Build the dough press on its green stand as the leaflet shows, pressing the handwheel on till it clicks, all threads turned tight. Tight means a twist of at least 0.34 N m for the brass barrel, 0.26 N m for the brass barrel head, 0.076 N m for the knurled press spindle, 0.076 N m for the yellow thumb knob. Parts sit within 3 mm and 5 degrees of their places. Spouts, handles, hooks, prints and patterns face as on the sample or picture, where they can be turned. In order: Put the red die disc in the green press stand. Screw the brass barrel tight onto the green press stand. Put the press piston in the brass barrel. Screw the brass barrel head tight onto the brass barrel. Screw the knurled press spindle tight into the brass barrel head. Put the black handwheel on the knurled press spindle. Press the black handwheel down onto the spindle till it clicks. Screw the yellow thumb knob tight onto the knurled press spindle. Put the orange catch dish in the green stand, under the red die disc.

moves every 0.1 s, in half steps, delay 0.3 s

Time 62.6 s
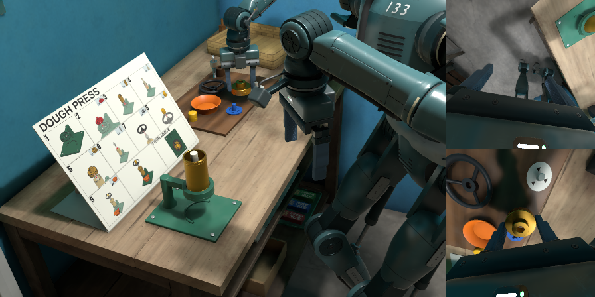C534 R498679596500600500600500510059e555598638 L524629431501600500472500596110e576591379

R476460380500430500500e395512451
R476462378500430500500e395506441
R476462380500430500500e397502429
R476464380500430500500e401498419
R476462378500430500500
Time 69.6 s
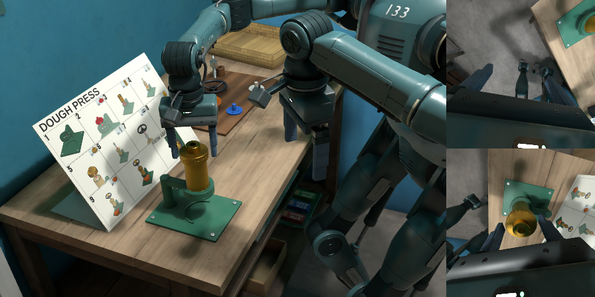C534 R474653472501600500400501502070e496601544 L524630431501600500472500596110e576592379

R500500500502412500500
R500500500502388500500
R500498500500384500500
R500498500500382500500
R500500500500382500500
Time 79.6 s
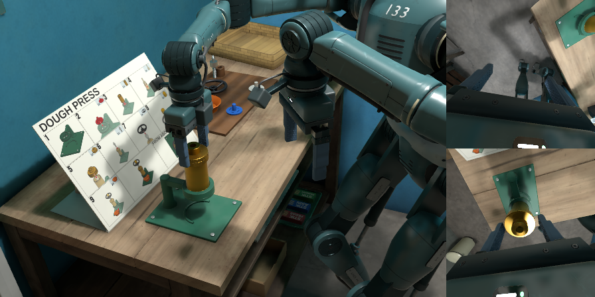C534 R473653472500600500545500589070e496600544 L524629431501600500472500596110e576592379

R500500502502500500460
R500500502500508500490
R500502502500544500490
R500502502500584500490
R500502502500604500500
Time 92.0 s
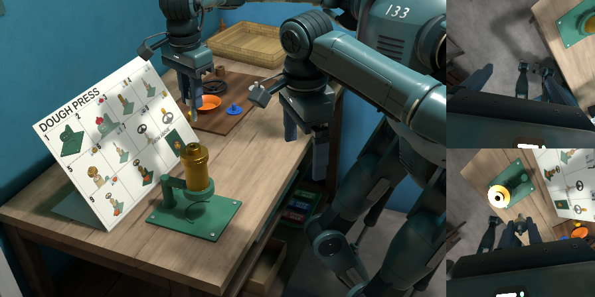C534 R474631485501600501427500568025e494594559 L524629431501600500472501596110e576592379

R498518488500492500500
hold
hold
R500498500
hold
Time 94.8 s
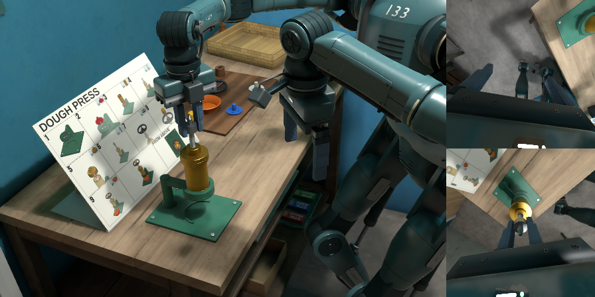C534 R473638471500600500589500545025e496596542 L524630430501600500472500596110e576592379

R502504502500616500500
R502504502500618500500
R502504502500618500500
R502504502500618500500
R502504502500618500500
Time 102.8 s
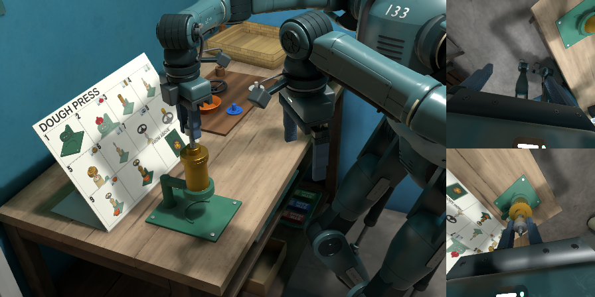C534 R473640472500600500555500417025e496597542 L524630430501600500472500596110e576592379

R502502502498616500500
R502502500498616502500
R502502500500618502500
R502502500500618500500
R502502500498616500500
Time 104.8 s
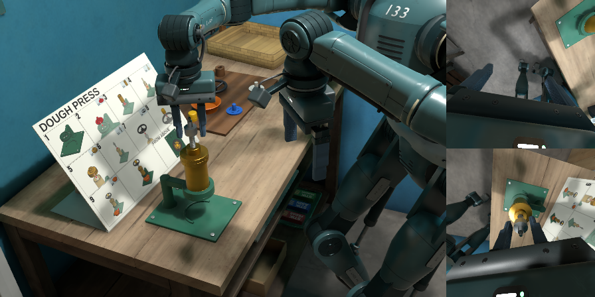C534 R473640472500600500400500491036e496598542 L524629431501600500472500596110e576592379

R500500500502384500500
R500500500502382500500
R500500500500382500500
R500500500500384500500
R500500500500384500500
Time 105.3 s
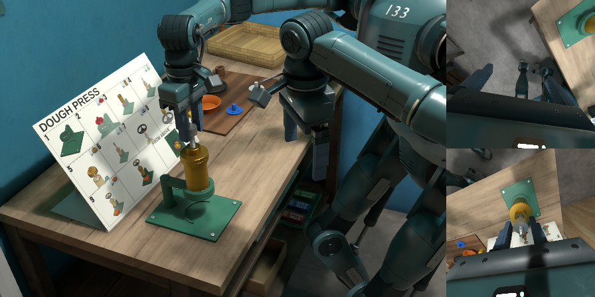C534 R473640472500600500455500411036e496597543 L524629431501600500472500596110e576592379

R502500498502382500500
R500500500502384500500
R500500500500384500500
R500500500500384500500
R500500500500382500500
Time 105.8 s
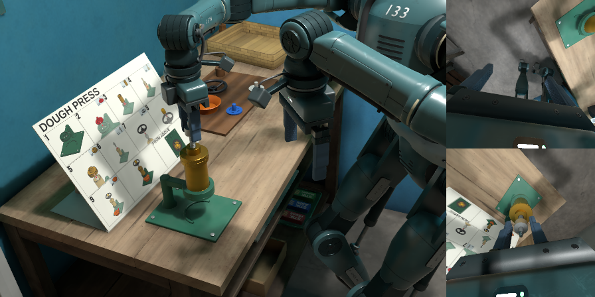C534 R473640472500600500555500416036e496596543 L524629431501600500472500596110e576592379

R500500500500382500500
R500500500502382500500
R500500500502384500500
R500500500500384500500
R500500500500382500500
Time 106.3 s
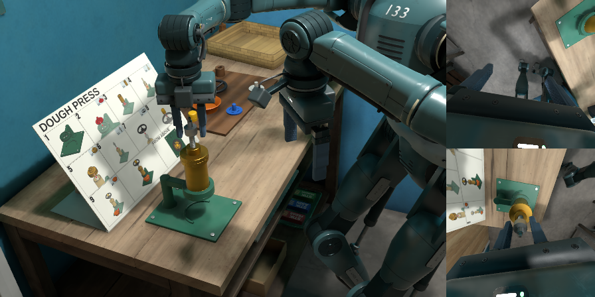C534 R473640472500600500600500505036e496596543 L524629430501600500472500596110e576592379

R500500500502382500500
R500500500502384500500
R500500500502384500500
R500500500500382500500
R500500500500382498500
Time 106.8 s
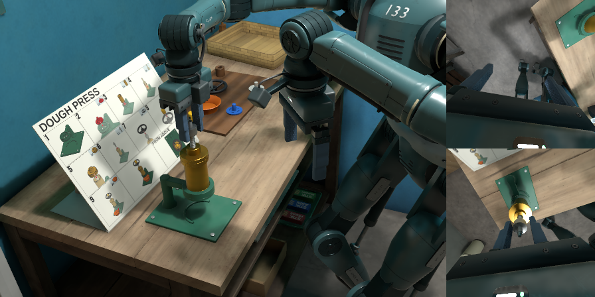C534 R473640472500600500546500589036e496596543 L524629431501600500472500596110e576592379

R500500500502384498500
R500500500502384500500
R500500500500390500500
R498500500500428500500
hold
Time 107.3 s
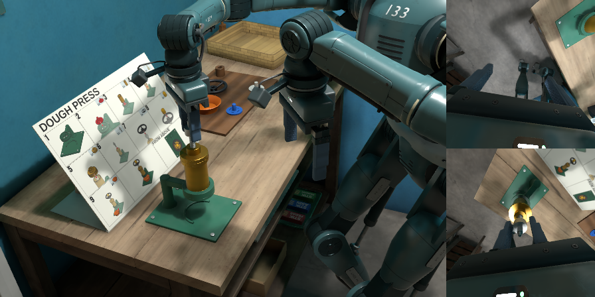C534 R473640472500600500447500585036e496595543 L524629431501600500472500596110e576592379

hold
R500500500500500500464
hold
hold
hold
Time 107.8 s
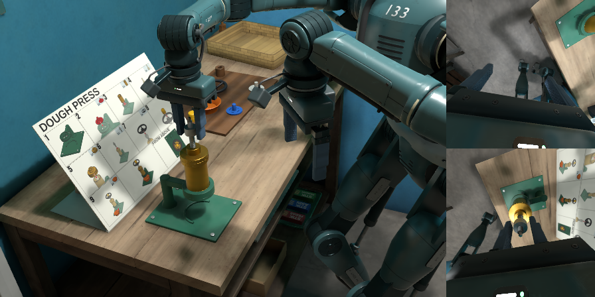C534 R473640472500600500412500547036e496595543 L524629430501600500472500596110e576592379

R500500500500508500500
R500500500500546500500
R500500500500590500500e500510498
R500500500500612500500
R500500500500616500500
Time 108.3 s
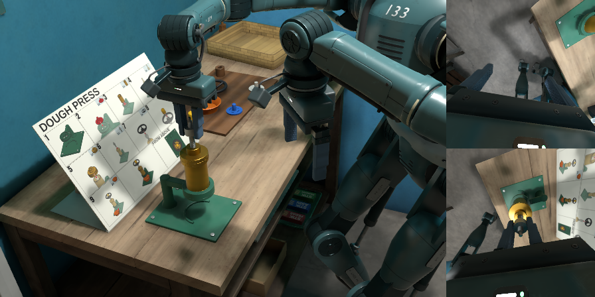C534 R473640472500600500412500548025e496595543 L524629431501600500472500596110e576592379

R500500500498616502500
R500500500498618502500
R500500500498618500500
R500500502498618500500
R500500502498618500500
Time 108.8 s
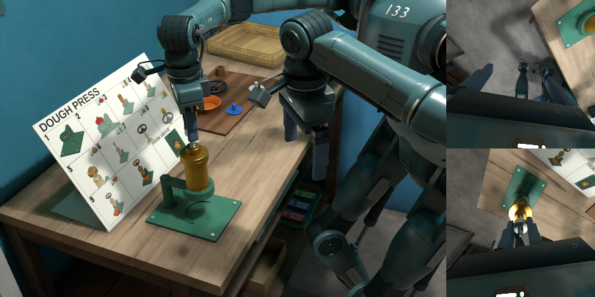C534 R473640472500600500484500599025e496597542 L524629431501600500472500596110e576592379

R500500502498616500500
R500500502498616502500
R500500502498618502500
R500500502498618502500
R500500502500618502500
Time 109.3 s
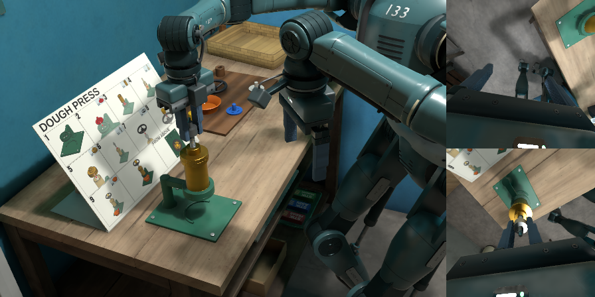C534 R473640472501600500578499563025e496597542 L524630430501600500472500596110e576592379

R500500502500616502500
R500500502500616502500
R500500502500618502500
R502500502500618502500
R502500502500618502500
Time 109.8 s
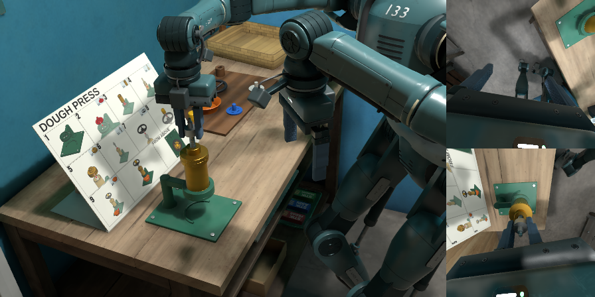C534 R473641472501600500594500465025e496597542 L524630430501600500472500596110e576592379

R502500502500616502500
R502502502500616502500
R502502502500616502500
R502502502500618500500
R502502500500616500500
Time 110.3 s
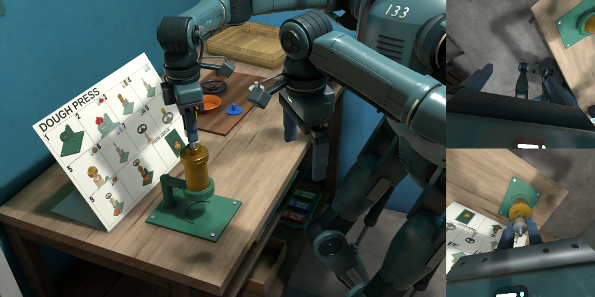C534 R473641472500600500517500401025e496598542 L524630430501600500472500596110e576592379

R502502500500616500500
R502502500498616500500
R502502500498618502500
R502502500500610502500
R500502500500572500500
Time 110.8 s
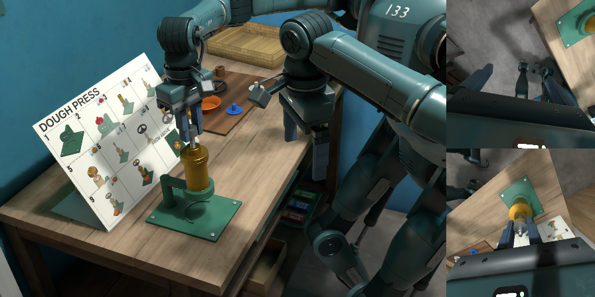C534 R473641472500600500424500435025e496598542 L524630431501600500472500596110e576592379

hold
hold
hold
R500500500500500502511
hold
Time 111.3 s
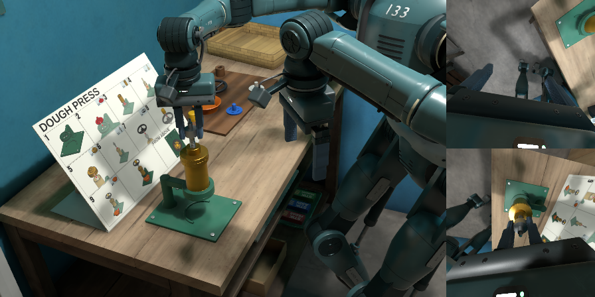C534 R473641472500600500400500503025e496599542 L524629431501600500472500596110e576592379

hold
hold
R500500500500476500500
R500500500500436500500
R500500500500404498500
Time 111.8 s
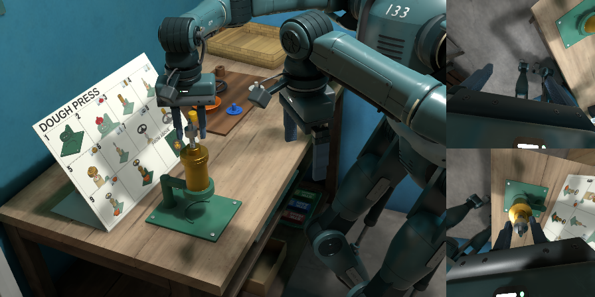C534 R473641472500600500400500503036e496599542 L524629431501600500472500596110e576592379

R500500500500392500500
R500500500500392500500
R500500500502392500500
R500500500502390500500
R502500500500390500500
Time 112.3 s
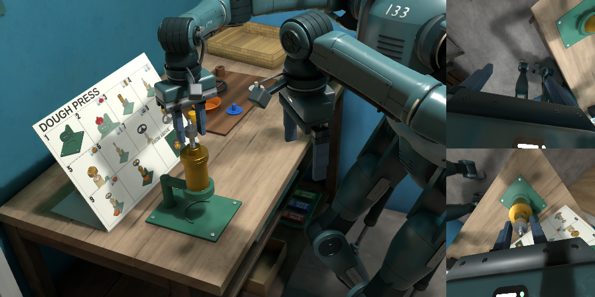C534 R473641472500600500420500440036e496598543 L524629431501600500472500596110e576592379

R500500500500392500500
R500500500500392500500
R500500500502414500500
R500500500500454500500
hold
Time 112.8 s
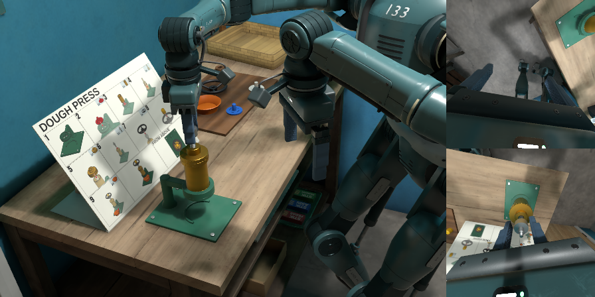C534 R473641472500600500504500400036e496598543 L524629431501600500472500596110e576592379

hold
R500500500500502500464
hold
hold
hold
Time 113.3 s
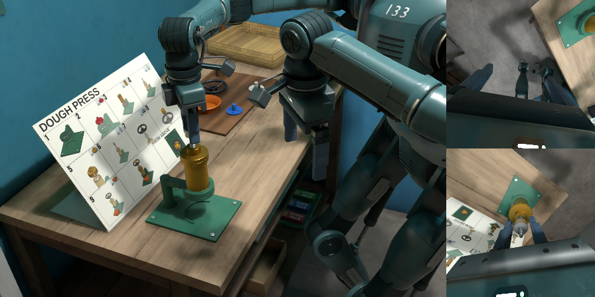C534 R473641472500600500533500406036e496597543 L524629431501600500472500596110e576592379

hold
hold
R500500500500522500500
R500500500500564500500
R500500500500596500500
R500500502500608500500
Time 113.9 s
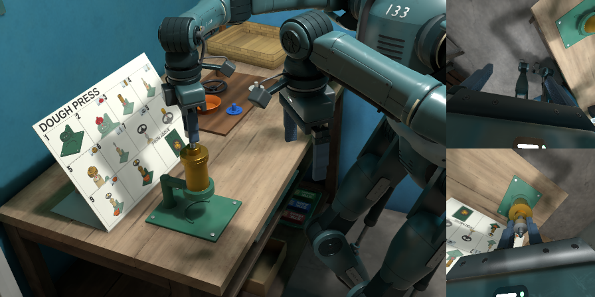C534 R473641472500600500532500405025e496597543 L524629430501600500472500596110e576592379

R500500502500608500500
R500500502500608500500e500512498
R500500502500608500500
R500500502498610500500
R500500502498612500500
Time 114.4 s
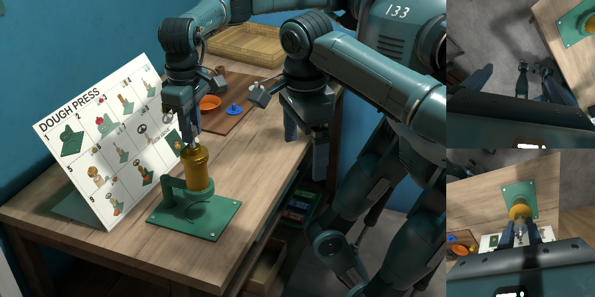C534 R473641472500600500450500414025e496598543 L524630430501600500472500596110e576592379

R500500502500612500500
R500500502500590500500
R500500500498548500500
hold
hold
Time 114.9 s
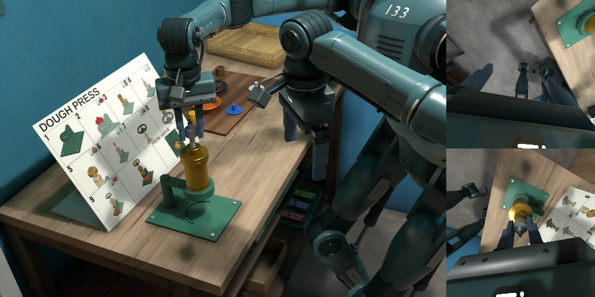C534 R473641472500600501400500490026e496599542 L524629431501600500472500596110e576592379

R500500500500502500515
hold
hold
hold
R500498500
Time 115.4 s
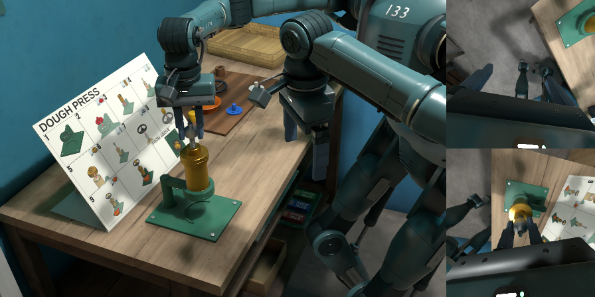C534 R473641472500600500400500503031e496600542 L524629431501600500472500596110e576592379

R502482500
R500460500
R500434500
R500420506e504446496
R502434534e498444532
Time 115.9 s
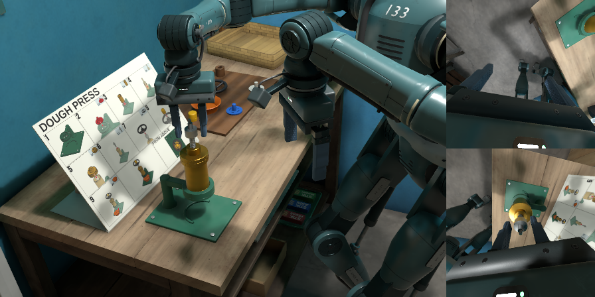C534 R473639472500600500400500503040e496599542 L524630431501600500472500596110e576592379

R501466568500498502540e491450576
R501502600500498500540e489468610
R502524616500496500540e492492624
R504538626500496498540
R504544628500496498540
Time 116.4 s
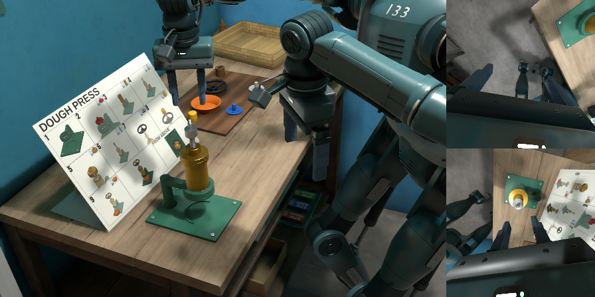C534 R473625481499600500400499502047e496587549 L524630430501600500472500596110e576592379

R502544628502498500540
R502546626502498500500
R504546626502496498500
R504546628500496498500
R502544628500496500500
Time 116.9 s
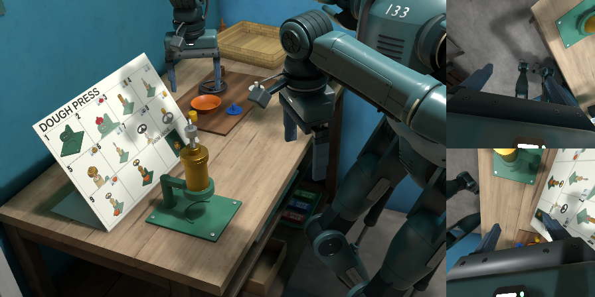C534 R474635513499600500400499500092e497590581 L524629431501600500472500596110e576592379

R502544626
R504546626502498500500
R504546626502496498500
R504546628
R502544628502496500500
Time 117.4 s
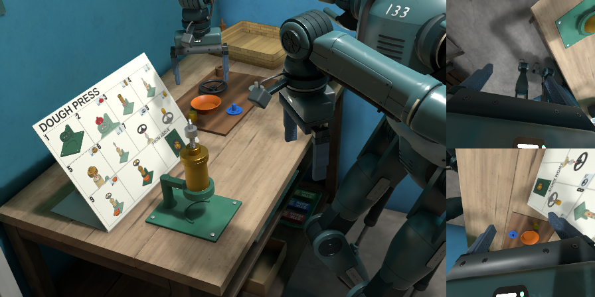C534 R475647546500600499400500497109e510598610 L524629431501600500472500596110e576592379

R504544628
R504544626
R504546626500498500500
R504546626500496500500
R504550624502496500500
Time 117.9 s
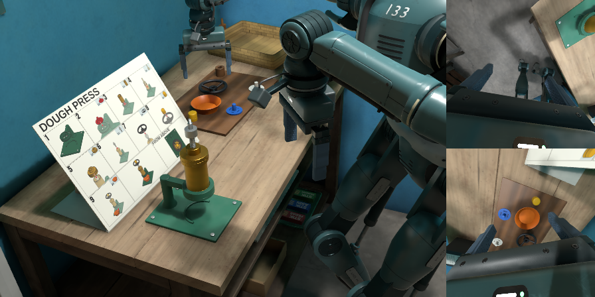C534 R476659579500600500400500494109e530601628 L524629431501600500472500596110e576592379

R502554614502496500500
R503562594
R503566572500498500500
R503560540
R500546514
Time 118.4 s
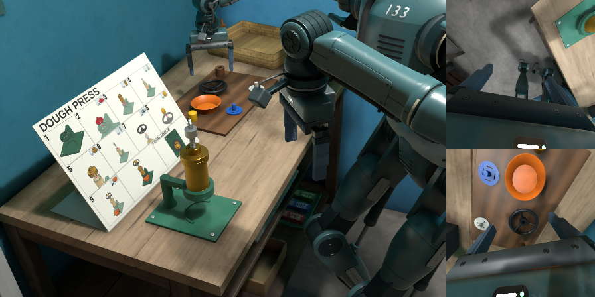C534 R476672610500600500400500491109e545601635 L524629431501600500472500596110e576592379

R498526500
hold
hold
hold
hold
